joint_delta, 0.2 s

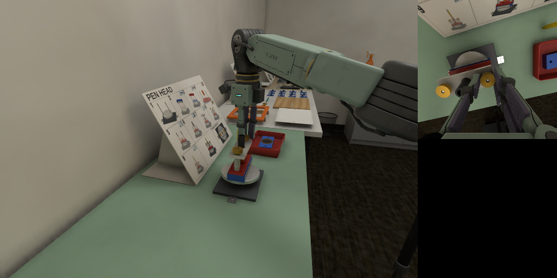R joints -39 104 77 96 74 101 -30, 719 -97 941, 0 0 -100, -51 -86 0, 25. Torso joints 591. Camera 761 541 1186, 9 -92 -38, -100 -9 -2

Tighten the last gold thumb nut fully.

R501495495499504505797475
